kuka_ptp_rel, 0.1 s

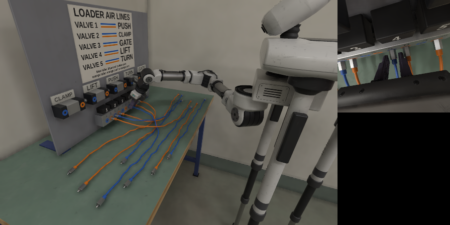R joints 56 98 -84 99 78 -73 45, 861 -47 70, 49 1 -87, 2 -100 0, 22. Torso joints 558. Base. Camera 276 750 503, 36 -82 -44, -91 -41 2

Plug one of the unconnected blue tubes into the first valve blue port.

PTP_REL {A1 0.25, A2 1.09, A3 0.29, A4 0.37, A5 1.07, A6 -0.11, A7 0.24}
